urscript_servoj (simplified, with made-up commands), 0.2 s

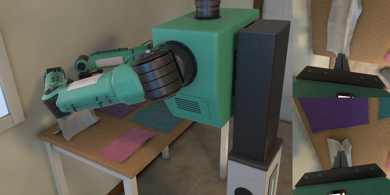R joints 69 9 -72 48 65 -86 -53, 755 -87 101, 0 0 -100, -100 0 0, 2. L joints 69 9 -73 48 65 -86 -52, 754 86 101, 0 1 -100, -100 0 0, 2. Torso joints 726. Base. Camera -359 859 779, 56 -71 -43, -81 -59 -8
right: servoj([1.1994, 0.1553, -1.2628, 0.8405, 1.1333, -1.4982, -0.9270])
right: rq_move(251)
left: servoj([1.2044, 0.1545, -1.2782, 0.8452, 1.1326, -1.4997, -0.9137])
left: rq_move(251)
set_torso([0.726])
set_base([0.000, 0.000, 0.0000])

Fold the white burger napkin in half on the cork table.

right: servoj([1.2357, 0.1463, -1.2801, 0.8152, 1.1655, -1.5086, -0.9379])
right: rq_move(253)
left: servoj([1.2306, 0.1412, -1.2686, 0.8170, 1.1409, -1.5196, -0.9310])
left: rq_move(250)
set_torso([0.727])
set_base([0.000, 0.000, 0.0003])
